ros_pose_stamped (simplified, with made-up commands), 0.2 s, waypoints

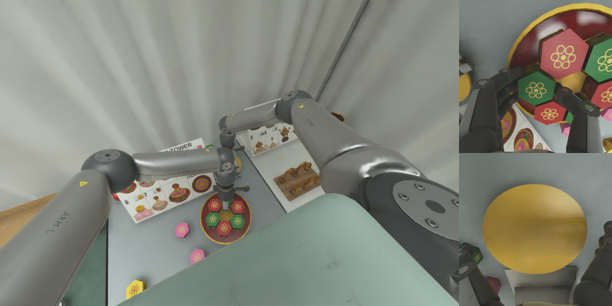R 579 -235 36, 1 0 -100, -100 0 -1, 126, tips 0 -102 125, 23 102 129, 0 102 129, -23 102 129. L 373 -137 83, 0 -1 -100, -87 49 0, 51, tips 0 36 145, 23 -27 146, 0 -33 147, -23 -29 147. Base. Camera 125 -34 787, 56 -26 -79, -42 -91 0
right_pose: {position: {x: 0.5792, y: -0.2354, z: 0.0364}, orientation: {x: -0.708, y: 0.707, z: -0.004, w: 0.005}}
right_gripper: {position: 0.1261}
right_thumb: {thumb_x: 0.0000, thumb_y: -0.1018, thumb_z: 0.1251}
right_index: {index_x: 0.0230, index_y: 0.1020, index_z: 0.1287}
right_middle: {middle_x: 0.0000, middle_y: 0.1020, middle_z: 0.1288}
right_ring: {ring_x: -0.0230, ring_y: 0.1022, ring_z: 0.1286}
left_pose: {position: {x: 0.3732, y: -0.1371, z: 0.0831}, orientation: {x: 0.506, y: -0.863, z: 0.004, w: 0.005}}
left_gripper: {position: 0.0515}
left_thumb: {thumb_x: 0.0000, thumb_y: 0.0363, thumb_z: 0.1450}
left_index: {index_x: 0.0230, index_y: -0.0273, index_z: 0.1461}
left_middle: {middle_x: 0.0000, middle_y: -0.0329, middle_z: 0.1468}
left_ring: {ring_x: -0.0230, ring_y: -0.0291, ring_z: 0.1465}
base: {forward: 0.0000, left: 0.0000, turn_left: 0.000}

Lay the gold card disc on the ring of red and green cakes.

right_pose: {position: {x: 0.5800, y: -0.2352, z: 0.0292}, orientation: {x: -0.707, y: 0.707, z: -0.004, w: 0.006}}
right_thumb: {thumb_x: 0.0000, thumb_y: -0.1021, thumb_z: 0.1251}
right_index: {index_x: 0.0230, index_y: 0.1023, index_z: 0.1289}
right_middle: {middle_x: 0.0000, middle_y: 0.1023, middle_z: 0.1285}
right_ring: {ring_x: -0.0230, ring_y: 0.1024, ring_z: 0.1288}
left_pose: {position: {x: 0.3729, y: -0.1371, z: 0.0833}, orientation: {x: 0.506, y: -0.863, z: 0.004, w: 0.005}}
left_gripper: {position: 0.0365}
left_thumb: {thumb_x: 0.0000, thumb_y: 0.0278, thumb_z: 0.1439}
left_index: {index_x: 0.0230, index_y: -0.0255, index_z: 0.1461}
left_middle: {middle_x: 0.0000, middle_y: -0.0251, middle_z: 0.1457}
left_ring: {ring_x: -0.0230, ring_y: -0.0250, ring_z: 0.1463}
